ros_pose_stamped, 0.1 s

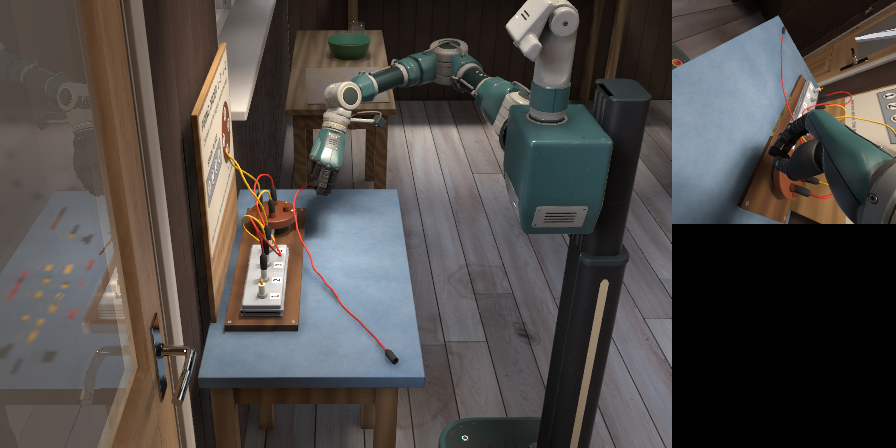R 502 -231 121, 30 -8 -95, 4 100 -7, 9, tips 15 33 125, 24 56 126, 6 58 125, -10 43 56, -22 42 51. Base. Camera 488 1500 1001, -1 -87 -49, -100 1 0
pose: {position: {x: 0.5021, y: -0.2314, z: 0.1209}, orientation: {x: 0.015, y: 0.988, z: -0.040, w: 0.152}}
gripper: {position: 0.0095}
thumb: {thumb_x: 0.0150, thumb_y: 0.0327, thumb_z: 0.1247}
index: {index_x: 0.0237, index_y: 0.0563, index_z: 0.1256}
middle: {middle_x: 0.0065, middle_y: 0.0580, middle_z: 0.1249}
ring: {ring_x: -0.0100, ring_y: 0.0432, ring_z: 0.0557}
little: {little_x: -0.0221, little_y: 0.0422, little_z: 0.0507}
base: {forward: 0.0000, left: 0.0000, turn_left: 0.000}

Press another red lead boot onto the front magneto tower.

pose: {position: {x: 0.5121, y: -0.2196, z: 0.1285}, orientation: {x: 0.114, y: 0.966, z: -0.062, w: 0.226}}
gripper: {position: 0.0000}
thumb: {thumb_x: 0.0163, thumb_y: 0.0495, thumb_z: 0.1193}
index: {index_x: 0.0222, index_y: 0.0490, index_z: 0.1231}
middle: {middle_x: 0.0058, middle_y: 0.0519, middle_z: 0.1220}
ring: {ring_x: -0.0103, ring_y: 0.0426, ring_z: 0.0559}
little: {little_x: -0.0215, little_y: 0.0418, little_z: 0.0510}
base: {forward: 0.0001, left: 0.0000, turn_left: 0.000}
